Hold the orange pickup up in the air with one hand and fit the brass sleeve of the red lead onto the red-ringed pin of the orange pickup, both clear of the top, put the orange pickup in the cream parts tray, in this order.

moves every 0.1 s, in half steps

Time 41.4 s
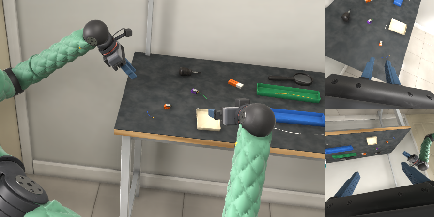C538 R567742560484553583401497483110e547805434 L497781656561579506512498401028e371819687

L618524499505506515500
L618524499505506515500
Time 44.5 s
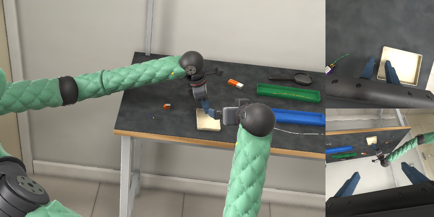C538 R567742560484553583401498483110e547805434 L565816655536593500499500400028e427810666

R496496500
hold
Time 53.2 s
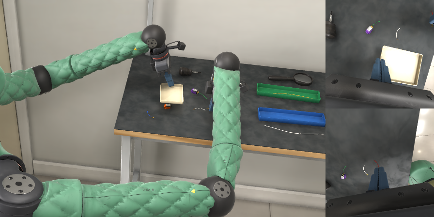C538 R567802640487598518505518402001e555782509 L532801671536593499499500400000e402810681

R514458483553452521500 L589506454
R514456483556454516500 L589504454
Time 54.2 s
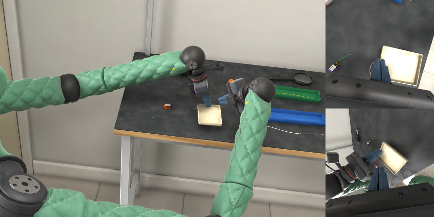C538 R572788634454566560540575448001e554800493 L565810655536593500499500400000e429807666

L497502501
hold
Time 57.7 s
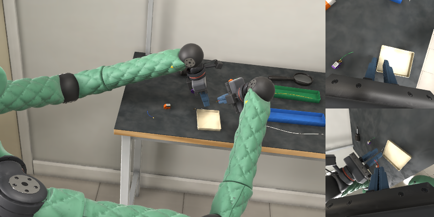C538 R571787635453566559540575448001e554800494 L562806655536593500499500400018e428806668

L394474508499492502500
L373494512499490502500
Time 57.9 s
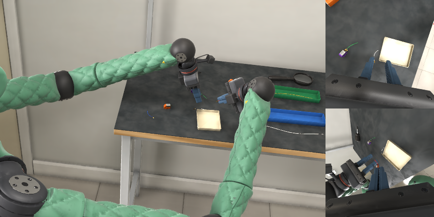C538 R571787635453566559540575448001e554800494 L552802656536593501502500400030e421808672

L371500511499490502500
L384506509500490504500e410508545
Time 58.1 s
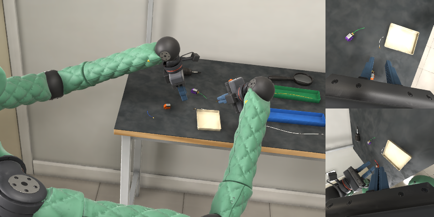C538 R571787635454566559541575448001e554800493 L542802657536593502505500400030e410811677

L406516506500492504500e423500539
L444524505e450508519
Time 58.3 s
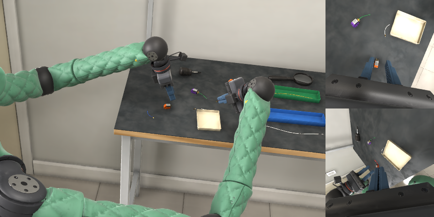C538 R571787635454566559540575448001e554800493 L531803658535594504509501400030e401811682

L479530500
L497518501
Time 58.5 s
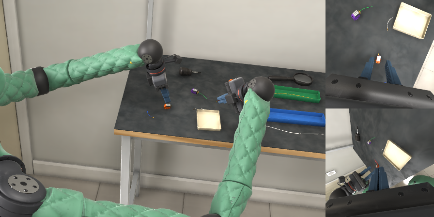C538 R571787635454566559541575448001e554800493 L526806658534594504510501400030e398812682

R499498497 L497506501
hold
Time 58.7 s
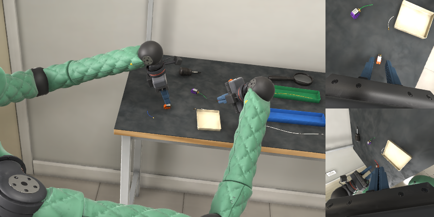C538 R571788635453566559541575448001e554800494 L526808658534594504510500400030e398813682

R497494498
hold
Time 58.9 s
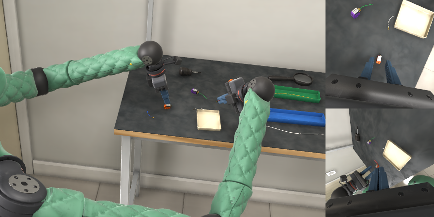C538 R571788635453566559541575448001e554800493 L526808658534594504510500400030e398813682

L498498499
hold
L498500499
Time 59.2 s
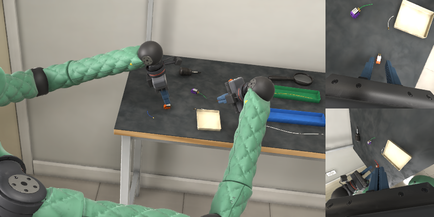C538 R571787635453566559541575448001e554800494 L526808658534594504510500400030e398813682

L498498499
hold
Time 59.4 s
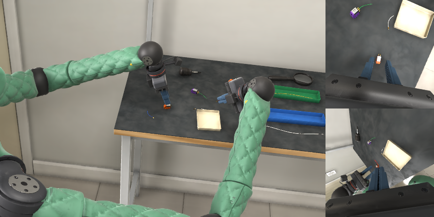C538 R571787635453566559540575448001e554800493 L526809658534594504510500400030e398813682

hold
L499516502500498500500
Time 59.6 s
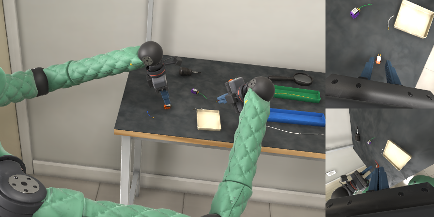C538 R571787635453566559540575448001e554800493 L526809658534594504510500400030e398813682

L498532503500496500500
L496538502
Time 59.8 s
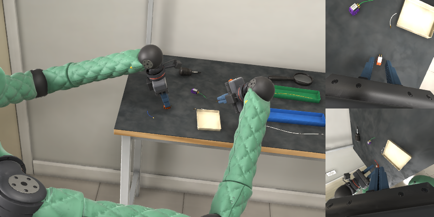C538 R571787635453566559540575448001e554800494 L526813659533594504511500401030e397814682

L497526501
L498514499
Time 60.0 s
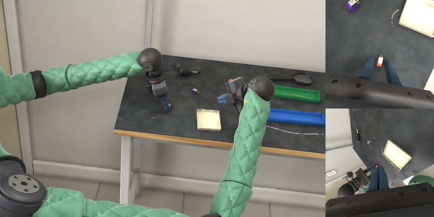C538 R571787635453566559541575448001e554800494 L526816659534594504511500401030e396816682

L498502499
hold
R498498499 L498496499500500500470
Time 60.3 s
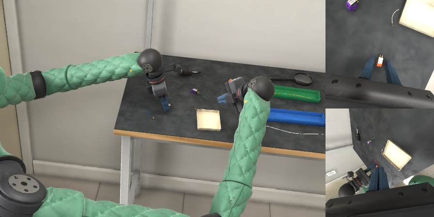C538 R571787635453566559541575448001e554800494 L526816659534594504511500401030e396816682

hold
hold
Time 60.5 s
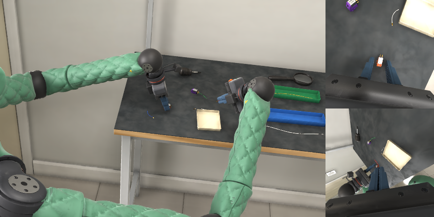C538 R571787635453566559541575448001e554800493 L526816659533594504511500401030e396816682

hold
hold
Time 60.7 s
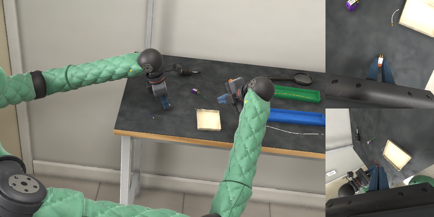C538 R571788635453566559541575448001e554800493 L526816659533594504511500401011e396816682

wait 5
L497496501
hold
hold
hold
